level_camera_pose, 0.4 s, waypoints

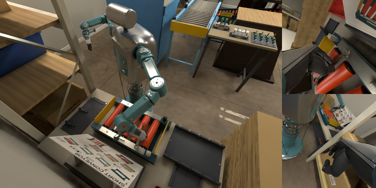R -494 746 1224, 0 100 0, 24 0 -97, 9, tips 17 30 106, 18 64 107, 7 44 75. L 3 832 357, 4 95 32, -93 -9 37, 9, tips 15 -34 124, 20 -58 125, 5 -58 125. Base. Camera 941, 1 76 65, 100 -1 0
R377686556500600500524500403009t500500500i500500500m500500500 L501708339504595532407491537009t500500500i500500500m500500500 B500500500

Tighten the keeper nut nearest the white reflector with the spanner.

R376686556500600500523500403008t501501499i500499500 L504708338509595531416491553000t501488497i500507497m499503498
